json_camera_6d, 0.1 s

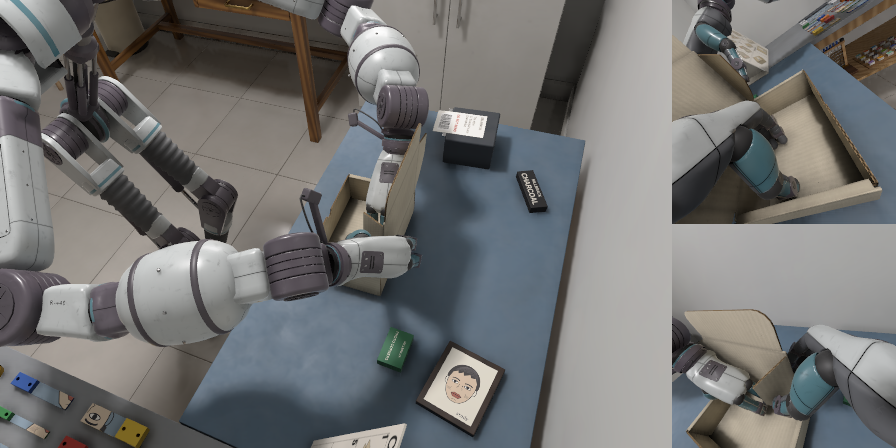R 84 33 922, 10 -11 99, 98 16 -8, 39, tips 19 26 153, 30 85 154, 6 84 155. L 100 2 1094, 9 63 77, 22 -77 60, 64, tips 22 -15 154, 30 -99 155, 6 -100 155. Base. Camera 881, -8 -63 -78
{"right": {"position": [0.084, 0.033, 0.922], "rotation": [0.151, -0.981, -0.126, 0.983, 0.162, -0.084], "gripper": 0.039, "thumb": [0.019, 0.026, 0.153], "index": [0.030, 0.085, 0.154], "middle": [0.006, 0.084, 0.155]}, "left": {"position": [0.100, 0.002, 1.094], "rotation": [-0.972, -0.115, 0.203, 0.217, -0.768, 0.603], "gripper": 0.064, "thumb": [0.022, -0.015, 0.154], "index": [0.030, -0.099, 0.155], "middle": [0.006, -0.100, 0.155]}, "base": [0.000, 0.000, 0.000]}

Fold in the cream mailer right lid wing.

{"right": {"position": [0.092, 0.033, 0.926], "rotation": [0.167, -0.977, -0.132, 0.982, 0.177, -0.064], "gripper": 0.029, "thumb": [0.022, 0.035, 0.152], "index": [0.030, 0.085, 0.153], "middle": [0.006, 0.084, 0.154]}, "left": {"position": [0.102, 0.018, 1.115], "rotation": [-0.973, -0.117, 0.198, 0.216, -0.764, 0.608], "gripper": 0.049, "thumb": [0.024, -0.026, 0.153], "index": [0.029, -0.099, 0.155], "middle": [0.006, -0.101, 0.155]}, "base": [0.000, 0.000, 0.000]}
